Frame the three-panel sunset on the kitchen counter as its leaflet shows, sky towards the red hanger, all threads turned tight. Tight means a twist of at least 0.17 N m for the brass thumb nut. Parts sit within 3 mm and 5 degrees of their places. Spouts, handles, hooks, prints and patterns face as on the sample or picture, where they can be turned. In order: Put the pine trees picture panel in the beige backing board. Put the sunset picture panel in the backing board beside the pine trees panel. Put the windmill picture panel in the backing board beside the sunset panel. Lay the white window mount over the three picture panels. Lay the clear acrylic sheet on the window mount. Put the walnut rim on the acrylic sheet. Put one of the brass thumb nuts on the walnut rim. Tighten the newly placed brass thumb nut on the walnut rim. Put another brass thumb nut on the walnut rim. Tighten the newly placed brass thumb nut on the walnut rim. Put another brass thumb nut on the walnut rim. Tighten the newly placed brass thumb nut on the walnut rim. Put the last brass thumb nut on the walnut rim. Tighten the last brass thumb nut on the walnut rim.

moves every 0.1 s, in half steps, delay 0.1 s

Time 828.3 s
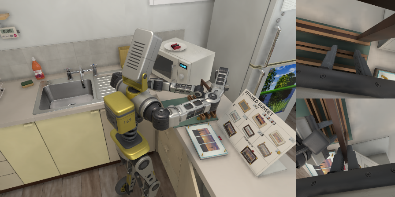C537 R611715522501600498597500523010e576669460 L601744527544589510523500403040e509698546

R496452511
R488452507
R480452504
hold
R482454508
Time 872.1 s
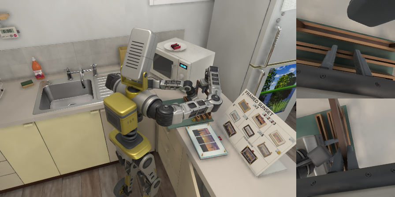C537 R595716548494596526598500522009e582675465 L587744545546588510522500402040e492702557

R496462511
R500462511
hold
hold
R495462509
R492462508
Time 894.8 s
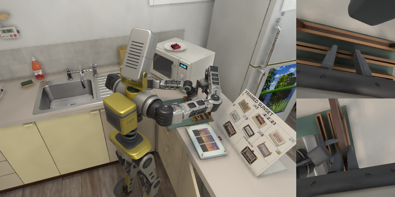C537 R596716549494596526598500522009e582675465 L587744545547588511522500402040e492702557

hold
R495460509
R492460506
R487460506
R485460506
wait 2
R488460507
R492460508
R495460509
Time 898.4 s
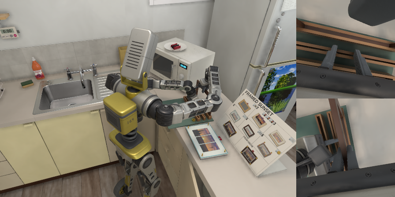C537 R596716549494596526598500522009e582675465 L587744545546588510522500402040e492702557

R498462510
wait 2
R495462509
R492462508
R488462507
R485462506
hold
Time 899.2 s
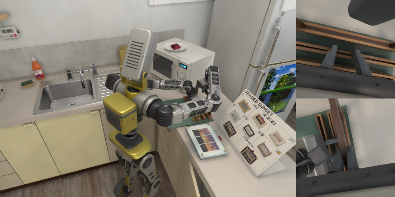C537 R596716549494596526598500522009e582675465 L587744545546588511522500402040e492702557

hold
R488462507
R492462508
R495462509
R498462510
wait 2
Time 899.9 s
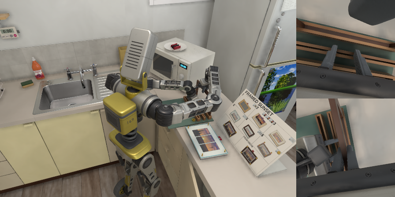C537 R596716549494596526598500522009e582675465 L587744545547588511522500402040e492702557

R495462509
R492462508
R488462507
R485462506
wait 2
R488462507
R492462508
R495462509
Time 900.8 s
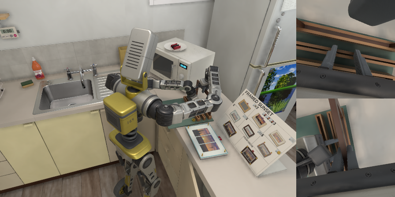C537 R596716549494596526598500522009e582675465 L587744545546588510522500402040e492702557

R498462510
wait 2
R495462509
R492462508
R488462507
R485462506
hold
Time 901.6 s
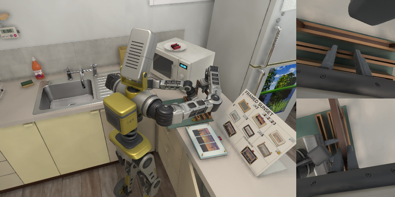C537 R595716549494596526598500522009e582675465 L587744545546588511522500402040e492702557

hold
R488462507
R492462508
R495462509
R498462510
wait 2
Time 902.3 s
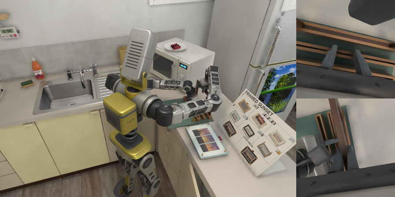C537 R596716549494596526598500522009e582675465 L587744545547588511522500402040e492702557

R495462509
R492462508
R488462507
R485462506
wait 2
R488462507
R492462508
R495462509
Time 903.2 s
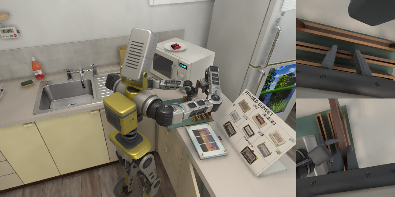C537 R596716549494596526598500522009e582675465 L587744545546588510522500402040e492702557

R498462510
hold
hold
R495462509
R492462508
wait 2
R488462507
R485462506
hold
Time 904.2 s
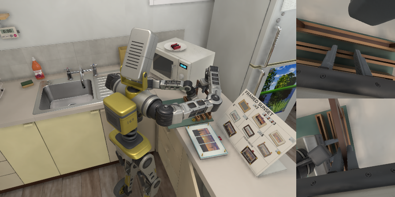C537 R595716549494596526598500522009e582675465 L587744545546588510522500402040e492702557

hold
R488462507
R492462508
R495462509
R498462510
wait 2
R495462509
R492464508
R488464507
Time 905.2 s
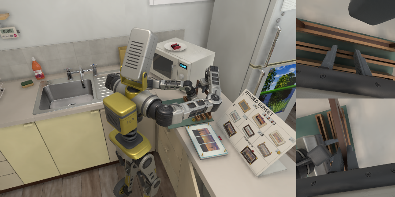C537 R596716549494596526598500522009e582675465 L587744545547588511522500402040e492702557

R485464506
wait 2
R488464507
R492464508
R495464509
R498464510
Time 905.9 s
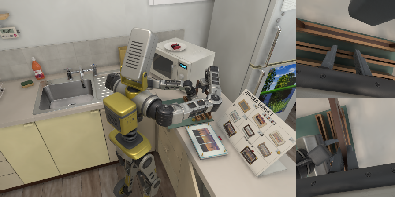C537 R596716549494596526598500522009e582675465 L587744545546588511522500402040e492702557

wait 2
R495464509
R492464508
R488464507
R485464506
hold
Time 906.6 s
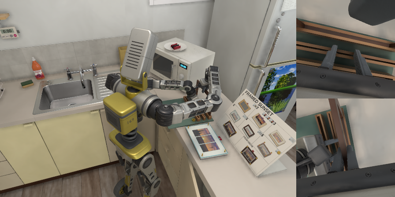C537 R595716549494596526598500522009e582675465 L587744545546588511522500402040e492702557

hold
R488464507
R492464508
R495464509
R498464510
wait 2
R495464509
R492464508
R488464507
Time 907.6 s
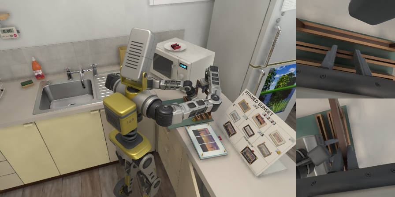C537 R596716549494596526598500522009e582675465 L587744545547588511522500402040e492702557

R485464506
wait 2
R488464507
R492464508
R495464509
R498464510
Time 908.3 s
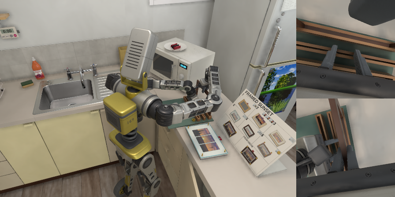C537 R596716549494596526598500522009e582675465 L587744545546588510522500402040e492702557

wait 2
R495464509
R492464508
R488464507
R485464506
hold
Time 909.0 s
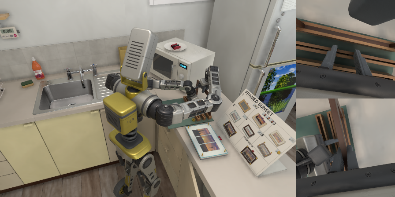C537 R595716549494596526598500522009e582675465 L587744545546588511522500402040e492702557

hold
R488464507
R492464508
R495464509
R498464510
hold
hold
R495464509
R492464508
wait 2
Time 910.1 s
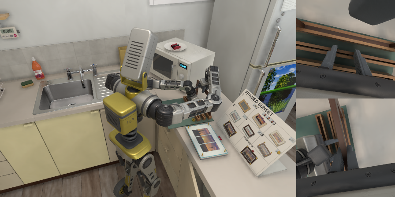C537 R596716549494596526598500522009e582675465 L587744545546588511522500402040e492702557

R488464507
R485464506
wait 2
R488464507
R492464508
R495464509
R498464510
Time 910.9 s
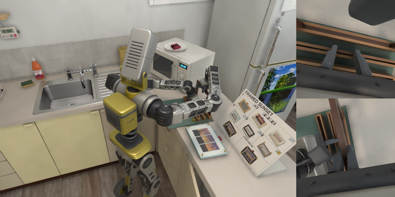C537 R596716549494596526598500522009e582675465 L587744545546588511522500402040e492702557

hold
hold
R495464509
R492464508
R488464507
R485464506
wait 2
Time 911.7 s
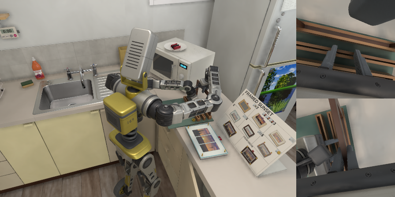C537 R595716549494596527598500522009e582675465 L587744545546588510522500402040e492702557

R488464507
R492464508
R495464509
R498464510
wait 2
R495464509
R492464508
R488464507
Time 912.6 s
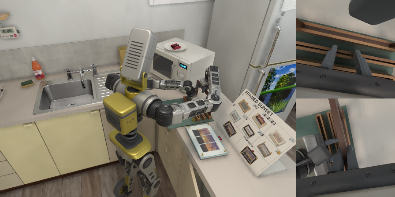C537 R596716549494596526598500522009e582675465 L587744545547588511522500402040e492702557

R485464506
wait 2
R488464507
R492464508
R495464509
R498464510
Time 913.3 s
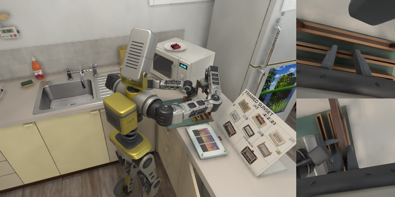C537 R596716549494596527598500522009e582675465 L587744545546588511522500402040e492702557

hold
hold
R495464509
R492464508
R488464507
R485464506
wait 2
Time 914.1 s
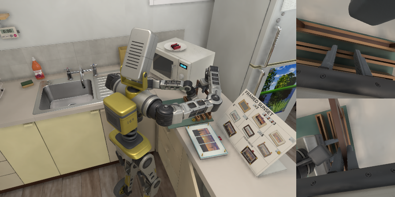C537 R595716549494596527598500522009e582675465 L587744545546588510522500402040e492702557

R488464507
R492464508
R495464509
R498464510
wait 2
R495464509
R492464508
R488464507
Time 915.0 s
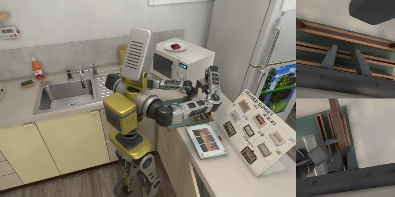C537 R596716549494596526598500522009e582675465 L587744545547588511522500402040e492702557

R485464506
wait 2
R488464507
R492464508
R495464509
R498464510
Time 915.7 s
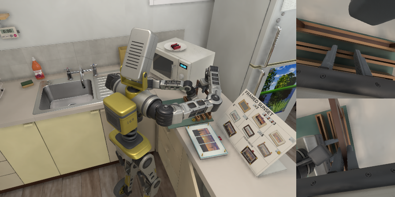C537 R596716549494596527598500522009e582675465 L587744545546588511522500402040e492702557

hold
hold
R495464509
R492464508
hold
hold
R488464507
R485466506
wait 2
R488466507
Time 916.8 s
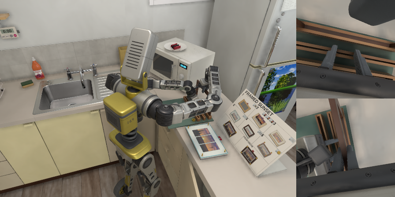C537 R595716549494596527598500522009e582675465 L587744545546588510522500402040e492702557

R492466508
R495466509
R498466510
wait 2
R495466509
R492466508
R488466507
R485466506
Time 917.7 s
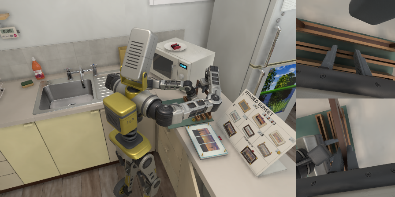C537 R596716549494596527598500522009e582675465 L587744545546588511522500402040e492702557

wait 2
R488466507
R492466508
R495466509
R498466510
hold
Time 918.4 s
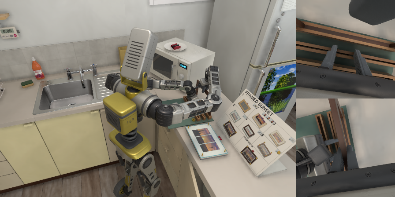C537 R596716549494596527598500522009e582675465 L587744545546588511522500402040e492702557

hold
R495466509
R492466508
R488466507
R485466506
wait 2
R488466507
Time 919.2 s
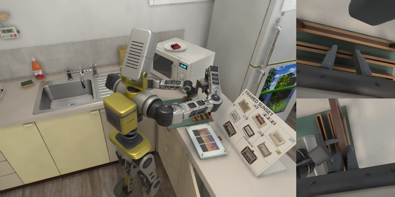C537 R595716549494596527598500522009e582675465 L587744545546588510522500402040e492702557

R492466508
R495466509
R498466510
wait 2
R495466509
R492466508
R488466507
R485466506
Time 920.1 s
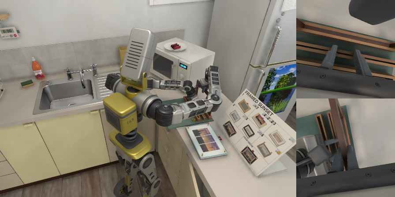C537 R595716549494596527598500522009e582675465 L587744545546588511522500402040e492702557

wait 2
R488466507
R492466508
R495466509
R498466510
hold
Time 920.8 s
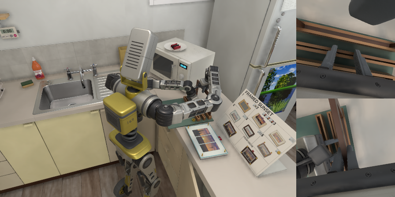C537 R596716549494596527598500522009e582675465 L587744545546588511522500402040e492702557

hold
R495466509
R492466508
R488466507
R485466506
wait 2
R488466507
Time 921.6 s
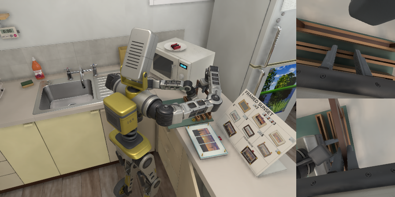C537 R595716549494596527598500522009e582675465 L587744545546588510522500402040e492702557

R492466508
R495466509
R498466510
hold
hold
R495466509
R492466508
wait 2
R488466507
R485466506
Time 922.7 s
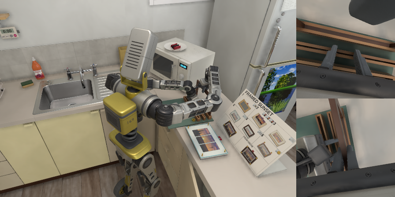C537 R595716549494596527598500522009e582675465 L587744545546588511522500402040e492702557

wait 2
R488466507
R492466508
R495466509
R498466510
hold
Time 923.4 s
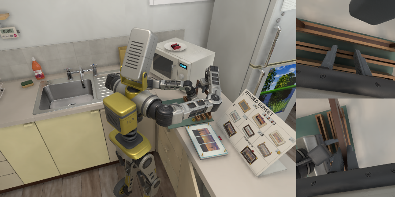C537 R596716549494596527598500522009e582675465 L587744545547588511522500402040e492702557

hold
R495466509
R492466508
R488466507
R485466506
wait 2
R488466507
R492466508
R495466509
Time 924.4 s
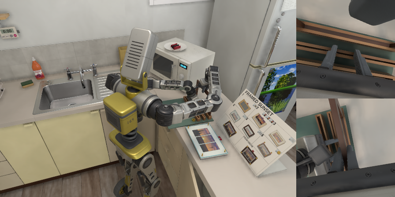C537 R595716549494596527598500522009e582675465 L587744545546588510522500402040e492702557

R498466510
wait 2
R495466509
R492466508
R488466507
R485466506
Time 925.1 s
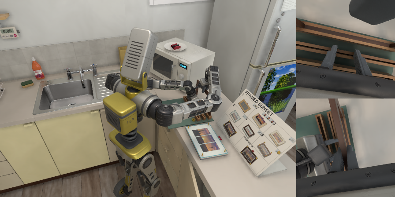C537 R595716549494596527598500522009e582675465 L587744545546588511522500402040e492702557

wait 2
R488466507
R492466508
R495466509
R498466510
hold
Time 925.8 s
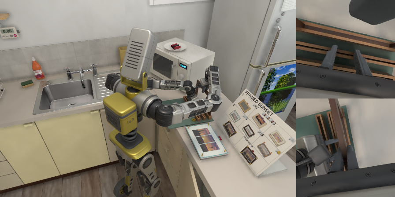C537 R596716549494596527598500522009e582675465 L587744545547588511522500402040e492702557

hold
R495466509
R492466508
R488466507
R485466506
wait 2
R488466507
R492466508
R495466509
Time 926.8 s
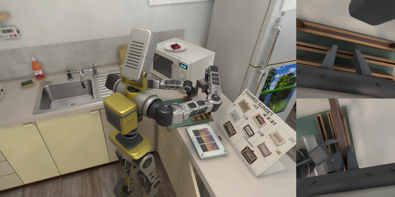C537 R595716549494596527598500522009e582675465 L587744545546588510522500402040e492702557

R498466510
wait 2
R495466509
R492466508
R488466507
R485466506
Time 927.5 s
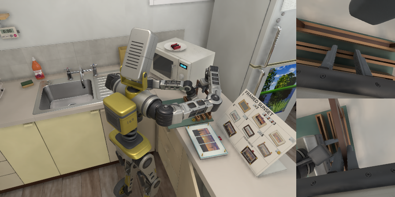C537 R595716549494596527598500522009e582675465 L587744545546588511522500402040e492702557

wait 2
R488466507
R492466508
R495466509
R498466510
hold
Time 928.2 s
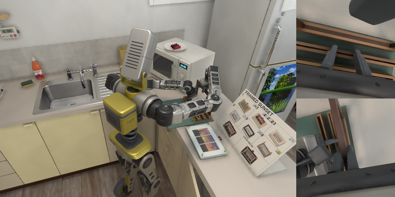C537 R596716549494596527598500522009e582675465 L587744545547588511522500402040e492702557

hold
R495466509
R492466508
hold
hold
hold
L495552509
hold
R492464508
hold
hold
R492462508
hold
hold
hold
hold
hold
hold
hold
hold
hold
hold
hold
hold
hold
hold
hold
hold
hold
hold
hold
hold
hold
hold
hold
hold
hold
hold
hold
hold
hold
hold
L495554509
R492460508
hold
hold
hold
R491458508
hold
hold
hold
hold
hold
hold
hold
hold
hold
hold
hold
hold
hold
hold
hold
hold
hold
hold
hold
hold
hold
hold
hold
hold
hold
hold
hold
hold
hold
hold
hold
R492456508
hold
hold
hold
R491454508
hold
hold
R491452508
hold
hold
hold
hold
hold
hold
hold
hold
hold
hold
hold
hold
hold
hold
hold
hold
hold
hold
hold
hold
hold
hold
hold
hold
hold
hold
hold
hold
hold
hold
hold
hold
hold
hold
hold
hold
hold
R491450508
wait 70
R491450508
hold
hold
hold
hold
hold
hold
hold
hold
hold
hold
hold
hold
hold
hold
hold
hold
hold
hold
hold
hold
hold
hold
hold
hold
hold
hold
hold
hold
hold
hold
hold
hold
hold
hold
hold
hold
hold
hold
hold
hold
hold
hold
hold
hold
hold
hold
hold
hold
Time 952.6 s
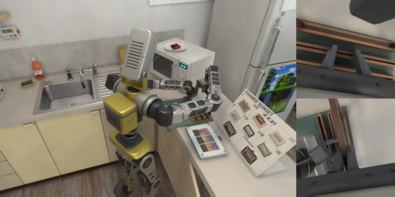C537 R595716549494596527598500522009e582675465 L587744545546588511522500402040e492702557

hold
hold
hold
hold
hold
hold
hold
R491450508
hold
hold
hold
R491448508
hold
hold
hold
hold
hold
hold
hold
hold
hold
hold
hold
hold
hold
hold
hold
hold
hold
hold
hold
hold
hold
hold
hold
hold
hold
hold
hold
hold
hold
hold
hold
hold
hold
hold
hold
hold
hold
hold
hold
hold
hold
hold
hold
hold
hold
hold
hold
hold
hold
hold
hold
hold
hold
hold
hold
hold
hold
hold
hold
hold
hold
hold
hold
hold
hold
hold
hold
hold
hold
hold
hold
hold
hold
hold
hold
hold
hold
hold
hold
hold
hold
hold
hold
hold
hold
hold
hold
hold
hold
hold
hold
hold
hold
hold
hold
hold
hold
hold
hold
hold
hold
hold
hold
hold
hold
hold
hold
hold
hold
hold
hold
hold
hold
hold
hold
hold
hold
R491448508
hold
hold
hold
hold
hold
hold
hold
hold
hold
hold
hold
hold
hold
hold
hold
hold
hold
hold
hold
hold
hold
hold
hold
hold
hold
hold
hold
hold
hold
hold
hold
hold
hold
hold
hold
hold
hold
hold
hold
hold
hold
hold
hold
hold
hold
hold
hold
hold
hold
hold
hold
hold
hold
hold
hold
hold
hold
hold
hold
hold
hold
hold
hold
hold
hold
R492448508
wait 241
R491448508
hold
hold
hold
hold
hold
hold
hold
hold
hold
hold
hold
hold
hold
hold
hold
hold
hold
hold
hold
hold
hold
hold
hold
hold
hold
hold
hold
hold
hold
hold
hold
hold
hold
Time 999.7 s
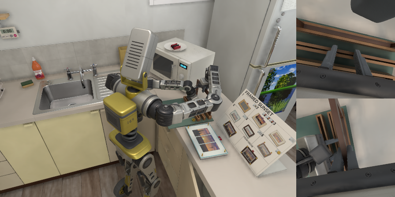C537 R596715549494596526598500522009e582674465 L587744545547588511522500402040e492702557

hold
hold
hold
hold
hold
hold
hold
hold
hold
hold
hold
hold
hold
hold
hold
hold
hold
hold
hold
hold
hold
hold
hold
hold
hold
hold
hold
hold
hold
hold
hold
hold
hold
hold
hold
hold
hold
hold
hold
hold
hold
hold
hold
hold
hold
hold
hold
hold
hold
hold
hold
hold
hold
hold
hold
hold
hold
hold
hold
hold
hold
hold
hold
hold
hold
hold
hold
hold
hold
hold
hold
hold
hold
hold
hold
hold
hold
hold
hold
hold
hold
hold
hold
hold
hold
hold
hold
hold
hold
hold
hold
hold
hold
hold
hold
hold
hold
hold
hold
hold
hold
hold
hold
hold
hold
hold
hold
hold
hold
hold
hold
hold
hold
hold
hold
hold
hold
hold
hold
hold
hold
hold
hold
hold
hold
hold
hold
hold
hold
hold
hold
hold
hold
hold
hold
hold
hold
hold
hold
hold
hold
hold
hold
hold
hold
hold
hold
hold
hold
hold
hold
hold
hold
R492448506
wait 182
R491448508
hold
hold
hold
hold
L495556509
hold
hold
hold
hold
hold
hold
hold
hold
hold
hold
hold
hold
hold
hold
hold
hold
hold
hold
hold
hold
hold
hold
hold
hold
hold
hold
hold
hold
hold
hold
hold
hold
hold
hold
hold
hold
hold
hold
hold
hold
hold
hold
hold
hold
hold
hold
hold
hold
hold
hold
hold
hold
hold
hold
hold
hold
hold
hold
hold
hold
hold
hold
hold
hold
hold
hold
hold
hold
hold
hold
hold
hold
hold
hold
hold
hold
hold
hold
hold
hold
hold
hold
hold
hold
hold
hold
hold
hold
hold
hold
hold
hold
hold
hold
hold
hold
hold
hold
hold
hold
hold
hold
hold
hold
hold
hold
hold
hold
hold
hold
hold
hold
hold
hold
hold
hold
hold
hold
hold
hold
hold
hold
hold
hold
hold
hold
hold
hold
hold
hold
hold
hold
hold
hold
hold
hold
hold
hold
hold
hold
hold
hold
hold
hold
hold
hold
hold
hold
hold
hold
hold
hold
hold
hold
hold
hold
hold
hold
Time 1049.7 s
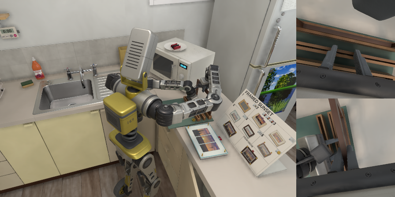C537 R596714549494596526598500522009e582674465 L587744545547588511522500402040e492702557

hold
hold
hold
hold
hold
hold
hold
hold
hold
hold
hold
hold
hold
hold
hold
hold
hold
hold
R492450506
hold
hold
hold
hold
hold
hold
hold
hold
hold
hold
hold
hold
hold
hold
hold
hold
hold
hold
hold
hold
hold
hold
hold
hold
hold
hold
hold
hold
hold
hold
hold
hold
hold
hold
hold
hold
hold
hold
hold
hold
hold
hold
hold
hold
hold
hold
hold
hold
hold
hold
hold
hold
hold
hold
hold
hold
hold
R490450507
hold
hold
hold
hold
hold
hold
hold
hold
hold
hold
hold
hold
hold
hold
hold
hold
hold
hold
hold
hold
hold
hold
hold
hold
hold
hold
hold
hold
hold
hold
hold
hold
hold
hold
hold
hold
hold
hold
hold
hold
hold
hold
hold
hold
hold
hold
R491450508
hold
hold
hold
hold
hold
hold
hold
hold
hold
hold
hold
hold
hold
hold
hold
R490448507
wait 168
R491450508
hold
hold
hold
hold
hold
hold
hold
hold
hold
hold
hold
hold
hold
hold
hold
hold
hold
hold
hold
hold
hold
hold
hold
hold
hold
hold
hold
hold
hold
hold
hold
hold
hold
hold
hold
hold
hold
hold
hold
hold
hold
hold
hold
hold
hold
hold
hold
hold
hold
hold
hold
hold
hold
hold
hold
hold
hold
hold
hold
hold
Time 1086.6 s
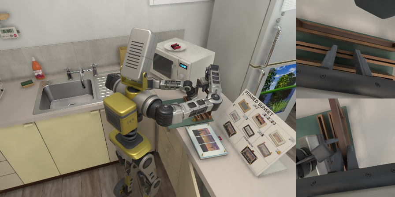C537 R596714548494596526598500522009e582674465 L587744545547588510522500402040e492702557

hold
hold
R491450508
hold
hold
hold
hold
hold
hold
hold
hold
hold
hold
hold
hold
hold
R490448507
hold
hold
hold
hold
hold
hold
hold
hold
hold
hold
hold
hold
hold
hold
hold
hold
hold
hold
hold
hold
hold
hold
hold
hold
hold
hold
hold
hold
hold
hold
hold
hold
hold
hold
hold
hold
hold
hold
hold
hold
hold
hold
hold
hold
hold
hold
hold
hold
hold
hold
hold
hold
hold
hold
hold
hold
hold
hold
hold
hold
hold
hold
hold
hold
hold
hold
hold
hold
hold
hold
hold
hold
hold
hold
hold
hold
hold
hold
hold
hold
hold
hold
hold
hold
hold
hold
hold
hold
hold
hold
hold
hold
hold
hold
hold
hold
hold
hold
hold
hold
hold
hold
hold
hold
hold
hold
hold
hold
hold
hold
hold
hold
hold
hold
hold
hold
hold
hold
hold
hold
hold
hold
hold
hold
hold
hold
hold
hold
hold
hold
hold
hold
hold
hold
hold
hold
hold
hold
hold
hold
hold
hold
hold
hold
hold
hold
hold
hold
hold
hold
hold
hold
hold
hold
hold
hold
hold
hold
hold
hold
hold
hold
hold
hold
hold
hold
hold
hold
hold
hold
hold
hold
hold
hold
hold
hold
hold
hold
R491448508
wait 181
R492448506
hold
hold
hold
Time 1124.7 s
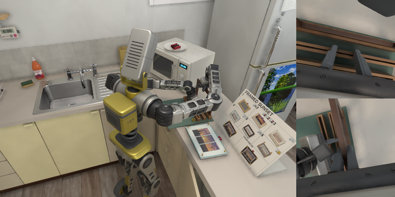C537 R596713548494596526598500522009e582673465 L587744545547588510522500402040e492702557

hold
hold
hold
hold
hold
hold
hold
hold
hold
hold
hold
hold
hold
hold
hold
hold
hold
hold
hold
hold
hold
hold
hold
hold
hold
hold
hold
hold
hold
hold
hold
hold
hold
hold
hold
hold
hold
hold
hold
hold
hold
hold
hold
hold
hold
hold
hold
hold
hold
hold
hold
hold
hold
hold
hold
hold
hold
hold
hold
hold
hold
hold
hold
hold
hold
hold
hold
hold
hold
hold
hold
hold
hold
hold
hold
hold
hold
hold
hold
hold
hold
hold
hold
hold
hold
hold
hold
hold
hold
hold
hold
hold
hold
hold
hold
hold
hold
hold
hold
hold
hold
hold
hold
hold
hold
hold
hold
hold
hold
hold
hold
hold
hold
hold
hold
hold
hold
hold
hold
hold
hold
hold
R492448506
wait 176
R490448507
hold
hold
hold
hold
hold
hold
R492448508
hold
hold
hold
hold
hold
hold
hold
hold
hold
hold
hold
hold
hold
hold
hold
hold
hold
hold
hold
hold
hold
hold
hold
hold
hold
hold
hold
hold
hold
hold
hold
hold
hold
hold
hold
hold
hold
hold
hold
hold
hold
hold
hold
hold
hold
hold
hold
hold
hold
hold
hold
hold
hold
